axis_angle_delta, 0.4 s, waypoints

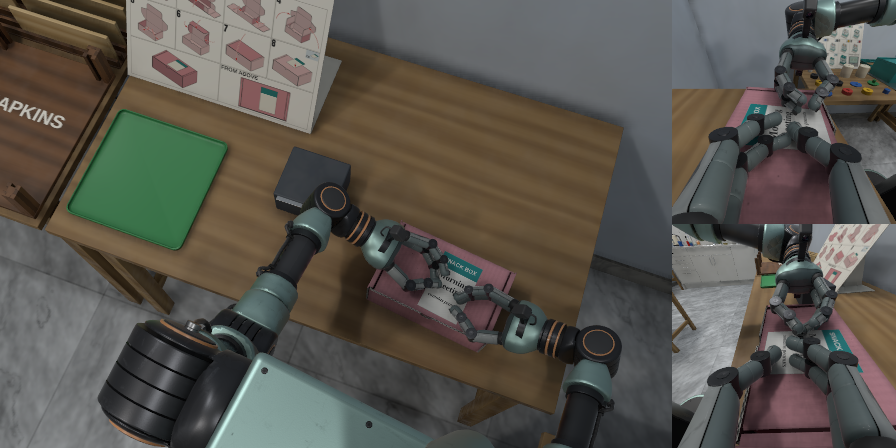R 424 -16 99, 0 94 -34, 100 0 2, 6, tips 0 -11 145, 12 10 147, -12 13 148. L 455 44 98, 0 -94 -33, -100 0 0, 0, tips 0 12 145, 12 -10 146, -12 1 141. Base. Camera 55 44 1279, 32 16 -93, 45 -89 0

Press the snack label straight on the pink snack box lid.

right position: -2.8 0.0 -0.7; rotation: 0.00 1.00 0.00 1.2; gripper: 0.1; thumb: 0.0 0.0 0.0; index: 0.0 0.0 0.0; middle: 0.0 -0.9 -0.3
left position: 2.1 0.1 -0.3; rotation: 0.91 0.05 0.41 1.2; gripper: 1.0; thumb: 0.0 0.0 0.0; index: 0.0 -0.1 0.0; middle: 0.0 -2.2 0.8
base: 0.0 0.0 0.0
